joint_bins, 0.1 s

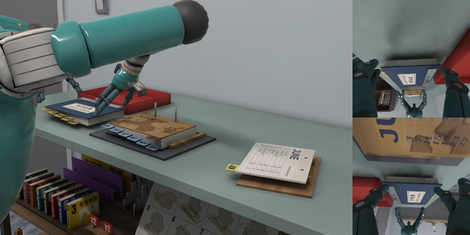R joints 117 52 -94 101 -65 43 56, 489 38 66, -1 54 -84, -99 -10 -6, 115, tips 0 -57 146, 12 96 135, -12 56 147. L joints 94 95 -81 99 -47 64 8, 480 310 65, 1 -55 -84, 100 -5 5, 126, tips 0 75 146, 12 -75 146, -12 -74 147. Torso joints 415. Base. Camera -365 -964 406, 72 63 -28, 66 -75 1

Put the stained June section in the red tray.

125 126 126 128 124 124 129 233 128 128 128 128 128 128 128 128 128 123 125 127 127 127 123 125 255 128 128 128 128 128 128 128 128 128 128 128 128 128
